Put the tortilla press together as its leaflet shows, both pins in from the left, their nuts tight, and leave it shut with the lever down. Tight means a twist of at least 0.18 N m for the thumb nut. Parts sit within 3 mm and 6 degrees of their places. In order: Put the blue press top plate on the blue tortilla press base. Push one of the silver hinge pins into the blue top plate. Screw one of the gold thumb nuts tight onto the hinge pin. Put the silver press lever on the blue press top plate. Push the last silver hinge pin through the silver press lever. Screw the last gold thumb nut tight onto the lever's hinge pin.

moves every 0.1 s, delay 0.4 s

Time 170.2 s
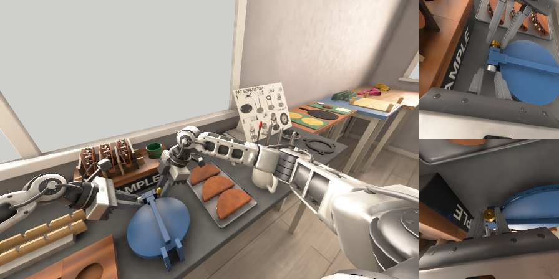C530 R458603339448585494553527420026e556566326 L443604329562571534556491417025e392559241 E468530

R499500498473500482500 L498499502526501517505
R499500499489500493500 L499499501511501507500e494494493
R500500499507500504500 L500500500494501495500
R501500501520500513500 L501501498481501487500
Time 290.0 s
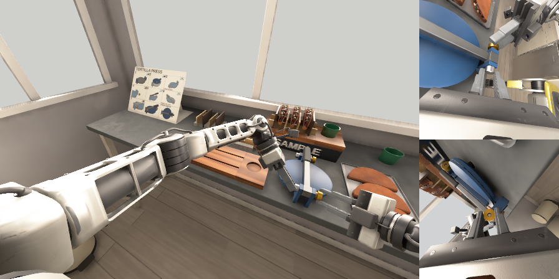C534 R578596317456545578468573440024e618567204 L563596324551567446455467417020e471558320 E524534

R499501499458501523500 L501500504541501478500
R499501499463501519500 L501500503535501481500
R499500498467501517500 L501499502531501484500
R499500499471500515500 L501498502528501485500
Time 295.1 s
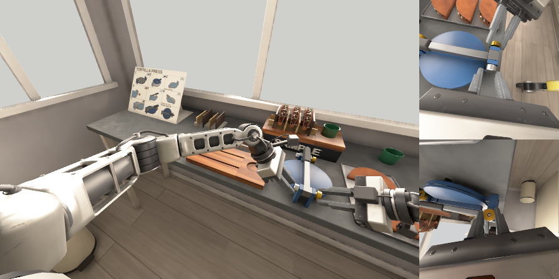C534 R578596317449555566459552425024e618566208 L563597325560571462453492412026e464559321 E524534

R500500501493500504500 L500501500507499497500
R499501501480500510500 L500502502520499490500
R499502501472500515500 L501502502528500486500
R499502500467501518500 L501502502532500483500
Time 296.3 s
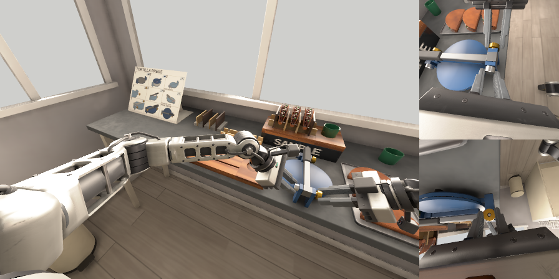C534 R578596317433564537453502412024e616564225 L564596325577564494458543420020e449562322 E524534

R499501501516501490500 L500502500484500509500
R500501501528501485500 L499502501473500515500e515471515
R500501501531500484500 L498503500469500518500e519481509
R500502502536500481500 L498502499464500520500
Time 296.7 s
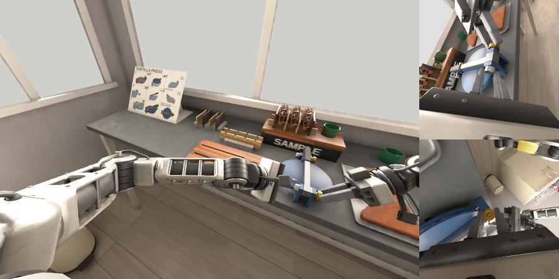C534 R577596316419557509459454421024e611563239 L564596326589542516472580447035e443571317 E524534

R501502503543500477500 L498502496457500523500
R500501502544500476500 L499499496456500522500
R500500502539500478500 L499498496460501520500
R500500502534499481500 L499499497465501518500
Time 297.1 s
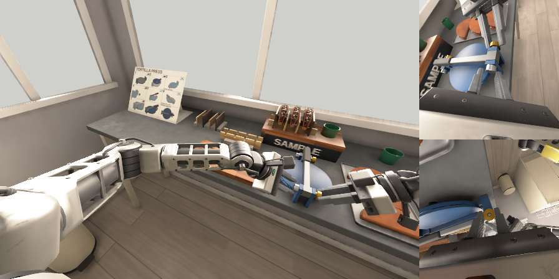C534 R578596317433565536452500412024e617564222 L563597326577564495458545421026e451562322 E524534

R500500501528499484500 L500499497472500515500
R500499501523500487500 L500499498477499513488
R500500501510500494500 L500500500490499506500
R499501501493500504500 L500501501507500497500
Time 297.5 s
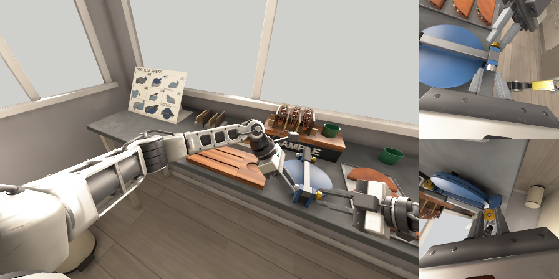C534 R578596317452552570461559429024e618566208 L563597325557570457453485413026e464559321 E524534

R499501501480500511500 L500502502520500490500
R499502500472500516500 L500502502527500485500
R499502500467500518500 L501502502532500483500
R499503500460500521500 L501503503537500481500
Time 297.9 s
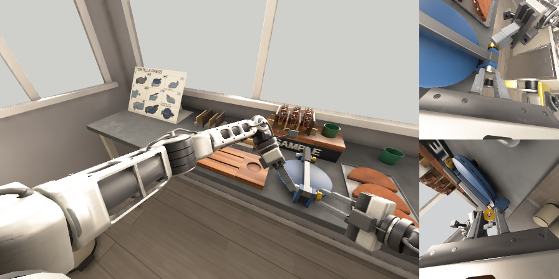C534 R578596318459536584474583451024e617568202 L563596324546562437458452423020e477557318 E524534

R499503499454501525500 L501502505543500477500e457510502
R498502499455501524500 L501501504542501478500
R498501499461501520500 L501501504537501481500
R498501499466501517500 L501500503532501483500
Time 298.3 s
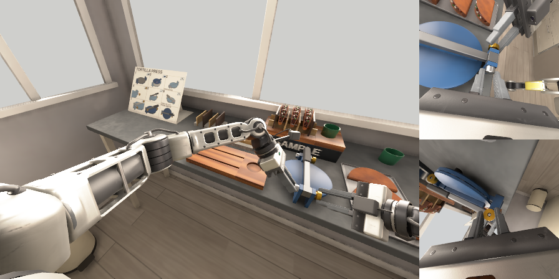C534 R578596317447557563459548422024e618565214 L563597325562571467453499412020e458559322 E524534

R498501499469500516500 L501499502529501485500
R498500500474500513500 L500499502524501488500
R499500500485500507500 L500499502514501493500
L500500502505500498500
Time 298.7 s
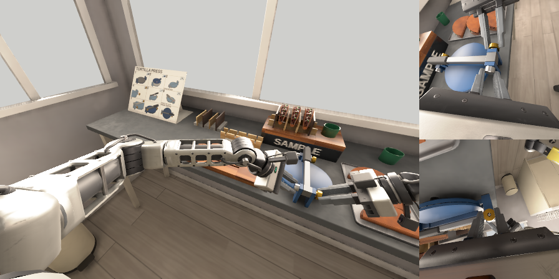C534 R577596317429564529453487413024e615564229 L564596325581559502461556427020e447563321 E524534

hold
R499500500499501500500
hold
hold
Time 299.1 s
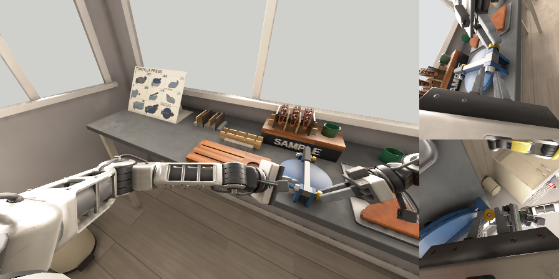C534 R577596316417556507460449424024e610562242 L564595326590539518474583451020e442574315 E524534

R499501501510500495500 L500500502490500506515
R499501501521500488500 L500501502479500512506
R499502501528500485500 L499503501472499516500e514470516
R500502501531500484500 L498503499469499517500e518484508
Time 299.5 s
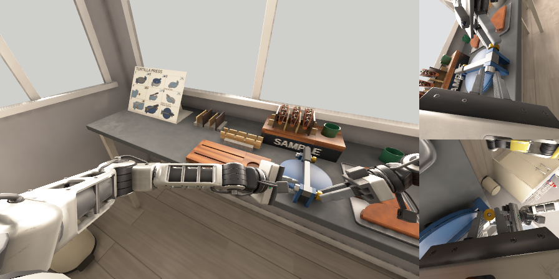C534 R577596316417556507459449424024e610562242 L564595326590539518474583451020e442574315 E524534

R500502502536500481500 L498502499465500519500
R501502503542500477500 L498501498458500522500
R500501502544500476500 L498499496456500523500
R500500502540499478500 L499498496460500520500
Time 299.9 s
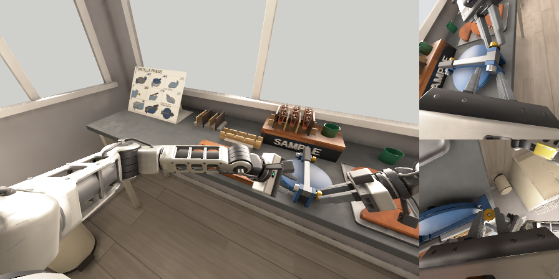C534 R577596317430565531453490413024e616563228 L563596326579561500460552425035e448563321 E524534

R500500502535499481500 L499499497465500518500
R500500502530500484500 L500499497471500515500
R499500501525500487500 L500499498476500513500
L500501500488500507488
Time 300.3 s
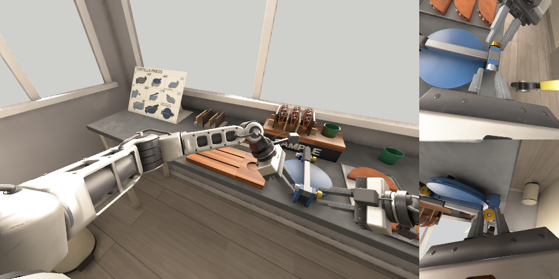C534 R578596317449556566458551424024e618565213 L563596325560571463453494412026e459559322 E524534

R499501501494500503500 L500501501505500498500
R499501501481500510500 L499502502519500491500
R499502500472500515500 L499502503527500486500
R499502500467500518500 L500502504532500483500
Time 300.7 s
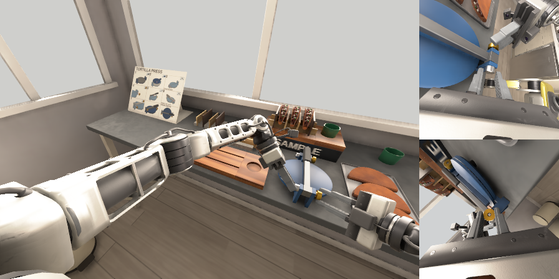C534 R578595318459535585474584453024e616568201 L563596324545561435458450424021e480556317 E524534

R499503500461500521500 L500502505537499480500
R499503500455500524500 L500502506543500477500e455510502
R499502499455501524500 L501501506543500477500
R499501499460501521500 L500499506538500480500
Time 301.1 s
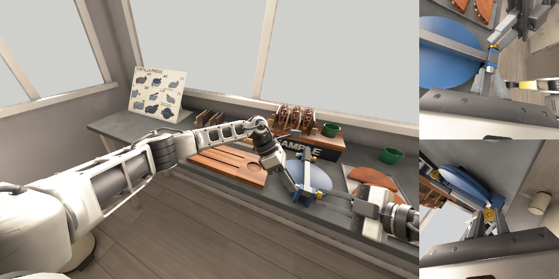C534 R578596317450554568461555427024e618565209 L563596324558571460453489413021e464558322 E524534

R499501499464501518500 L500497504534501482500
R499501499468501516500 L500496503530501484500
R499501500473501514500 L499496502524500487515
R499501500486501507500 L499498502506500496505
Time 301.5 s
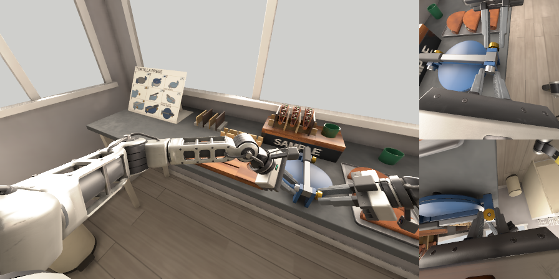C534 R577596317429564530453489412024e615564228 L564597325580560500460553425021e448563321 E524534

R499501501500501499500 L499501499487501507500
R499501501508501495500 L499502500475500514500e513470516
R500500501512501494500 L499502499470500516500e517483509
R500500501514500493500 L498502499466500518500e523493503
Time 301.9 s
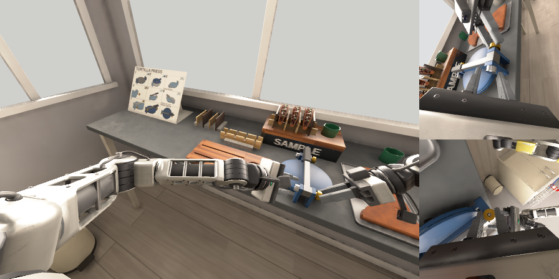C534 R577596316418557509459454421025e611563239 L564596326589543516472580446036e443572317 E524534

R500501501516500491500 L498501498460500521500
R500500502519500490500 L498499497457500523500
R500500502519500491500 L499498497460500521500
R500500501517499492500 L500498497464500518500
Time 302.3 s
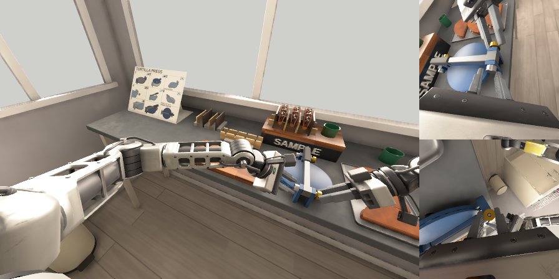C534 R577596317423561518455468417024e613563236 L563597326578563496458547422026e447564321 E524534

R500500501514499493500 L500499498470500515500
R500500501512499494500 L500500498475500514500
R499499501509499495500 L500500499486500508489
L500501500504500498500
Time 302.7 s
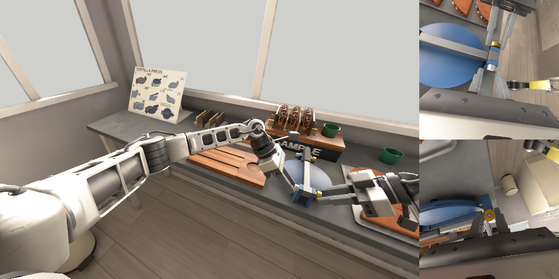C534 R577596317433565535452498412024e616564225 L563596325554568451454475415026e468559320 E524534

L499502502518499491500
L499502503527499486500
L500503504532500484494
L500502505537500481500
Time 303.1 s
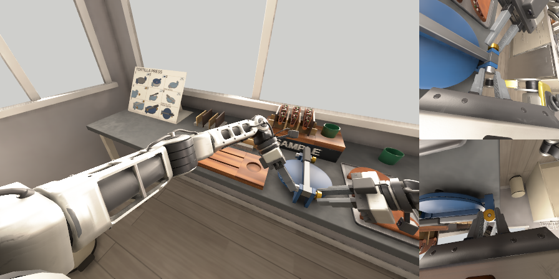C534 R577596317437564543453512413024e617564221 L563596324547563438457455422021e477557318 E524534

L500502506543500477500
L500500506544500476500e459513498
L500498506539500479500e469511496
L500497504534500481500e477519491
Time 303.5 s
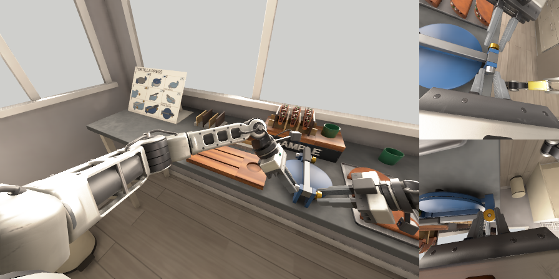C534 R578596317437565543453512413024e617564221 L563597324563571469452504412021e459560322 E524534

L500496503530501483500e482528485
R499500500498500501500 L499496502526501486500
R499500500485500508500 L499497501516500492500
R499500499470500516500 L499498501506500497500
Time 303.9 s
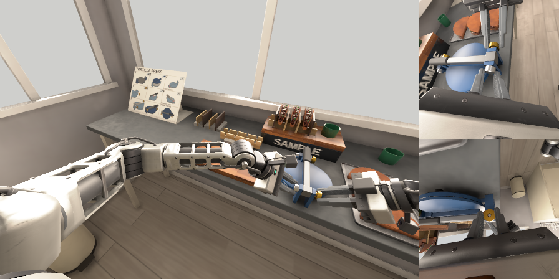C534 R577596317437565543453512413024e617564221 L564597326583555507464564432021e446567320 E524534

R499500499462500521500
R499500499461501521500 L499498501501500499500
R499500500474501513500
R499500500488501505500
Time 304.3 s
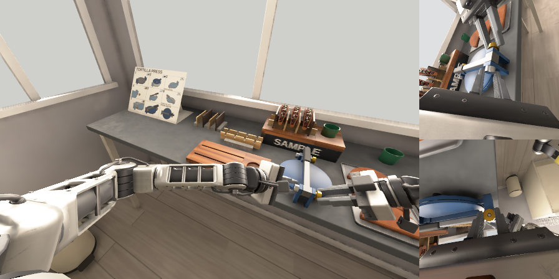C534 R577596317430565529453489412024e615563229 L564596326590540518473582450021e442575315 E524534

hold
hold
R499501500498501501515 L499498501500500500515
R499501500498501501508 L499498501500500500506
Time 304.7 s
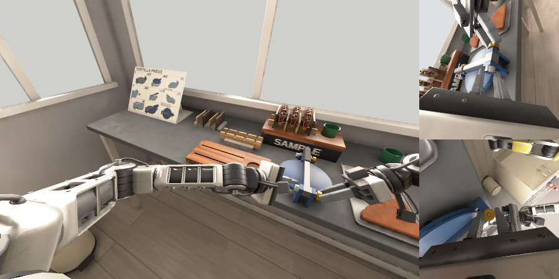C534 R577596316418556507459450423025e610562242 L564596326590540518473583451021e442575315 E524534

R500500500499500500500
hold
L500500500
R504501498 L496500502
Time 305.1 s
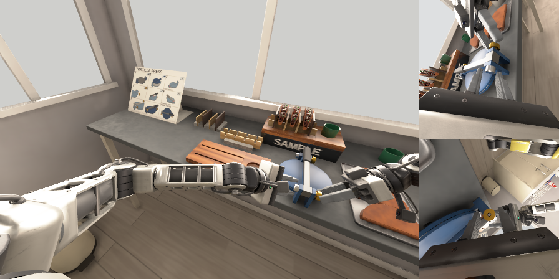C534 R577596316417556507459449424040e610562242 L564596326590540518473583451036e442575315 E524534

R509500495 L492500505
R513500493501499500500 L489499508498499500500
R513499494504497498500 L487497511494498500500
R513497496510491494500 L483491521485495500500
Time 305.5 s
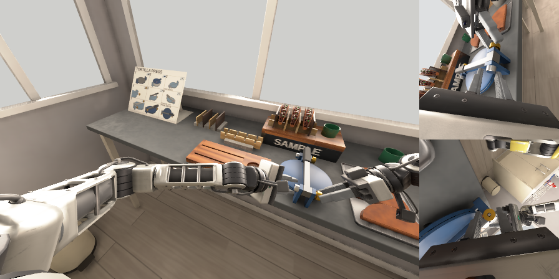C534 R577596316417556507459449424033e610562242 L563596326590540518473583451027e441575315 E524534

R513494497516484491500 L479486530475492501533
R515493498520480489500 L476482536469490501500
R516492499522478487500 L474480539467489501500e487478507
R517491499524477486500 L473479540465488501500e491487503
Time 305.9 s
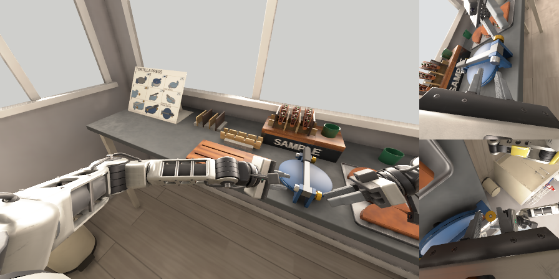C534 R583596314419559506462456418033e611561240 L557594332589542517475577441027e436570317 E524534

R518491499526475485500 L473478540464488501500e496489503
R519491500527474485500 L476479535468490501500
R519491501526475485527 L481483527475492500500
R518490501526475485500 L489490517484495500500
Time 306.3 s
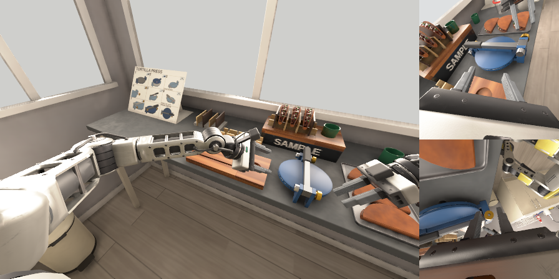C534 R590592313430572503487491401033e613556241 L546585349586550509487539409060e431560320 E524534

R519489501527475485500 L495495508492497500500
R519489501527474485500 L499498503
R518490501526474485500 L499500501
R517489502526475486500
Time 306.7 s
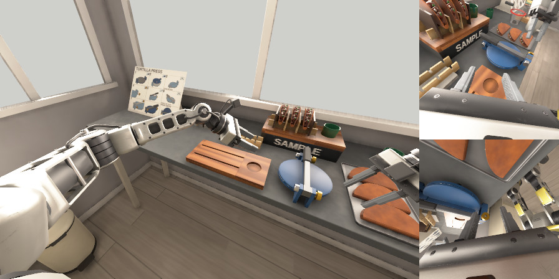C534 R598588313446584510527528408060e616552237 L538578361585553500498502400060e431556321 E524534

R517488503526475486500
R517488502526474485500
R517488502526474485500
R517487502527475485500
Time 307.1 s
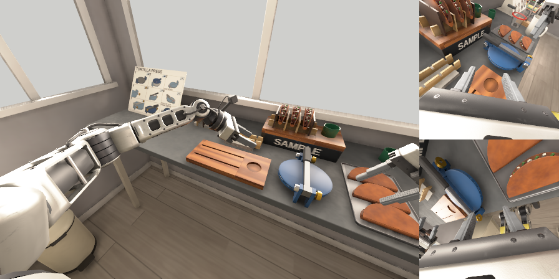C534 R606583314459587526565548442060e619551229 L538578362585553499499500400060e431556322 E524534

R516487502527475485500
R516486502526474485500
R515486502526474486500
R514487501525476487500
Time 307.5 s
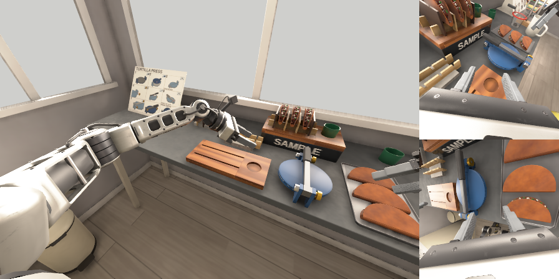C534 R613578315464582545589544491060e622551221 L538578362585553500499500400060e431556322 E524534

R513488501524478487500
R510491501518483490500
R506495501511489494500
R502497500505495497500
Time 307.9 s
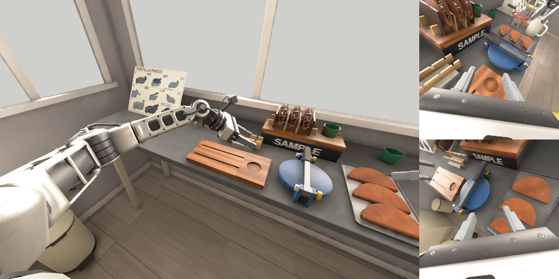C534 R619572315461569561591519538060e622552215 L538578362585553500499500400060e431556322 E524534

hold
hold
R500501500500500500500
hold
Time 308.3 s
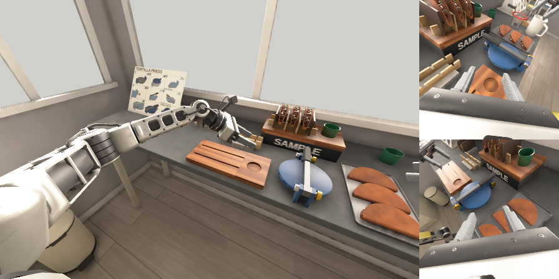C534 R623569315456561566583501555060e622554214 L538578362585553500499500400060e431556322 E524534

hold
hold
hold
R500499500
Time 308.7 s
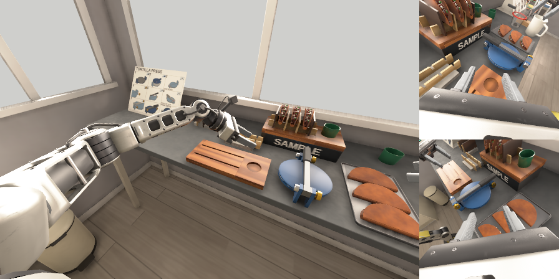C534 R623569315456561566583500555060e622554214 L538578362585553500499500400060e431556322 E524534

hold
hold
hold
hold
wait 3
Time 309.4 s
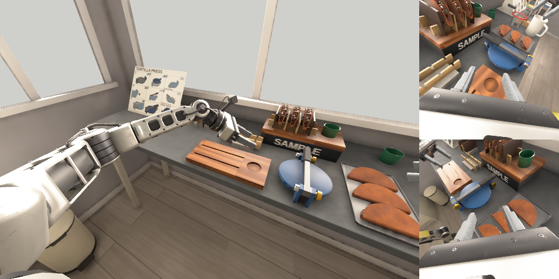C534 R623569315456561566583500555060e622554214 L538578362585553500499500400060e431556322 E524534

hold
hold
hold
hold
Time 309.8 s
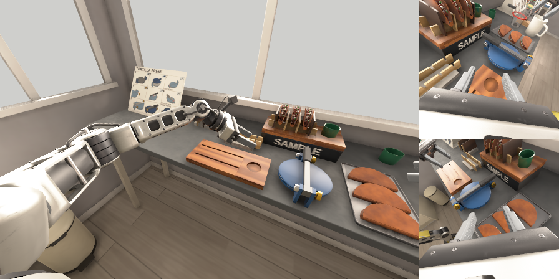C534 R623569315456561566583500555060e622554214 L538578362585553500499500400060e431556322 E524534

hold
